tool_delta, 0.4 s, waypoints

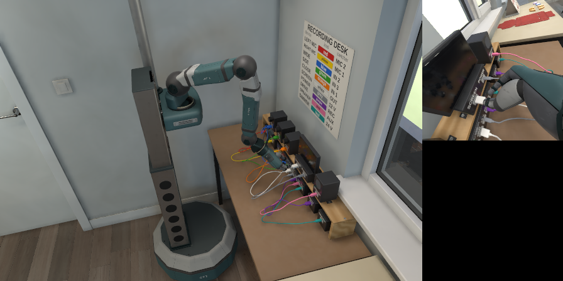R 282 1050 1160, 74 58 34, 18 32 -93, 4, tips 15 33 125, 16 61 126, 6 43 74. Base. Camera 1219, -5 60 80, 100 9 0

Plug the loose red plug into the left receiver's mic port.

R491506511500500500499t500500500i500500500m500500500
